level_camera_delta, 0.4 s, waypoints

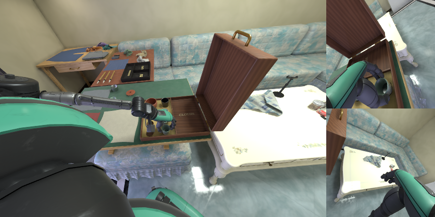R 413 125 96, 0 100 0, 57 0 82, 96, tips 15 -12 123, 21 106 124, 4 106 125, -13 107 122, -28 104 102. L -17 488 325, 0 100 0, -93 0 -35, 43, tips 15 -16 124, 24 -73 125, 6 -75 126, -10 -43 56, -22 -42 51. Base. Head 35 40. Camera 1298, -5 72 70, 100 7 0

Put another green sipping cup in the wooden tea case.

R500500500500500500500 L500500500500500500516t500508500i500489500m500490500r500500503l500500503 B500500500 E500499
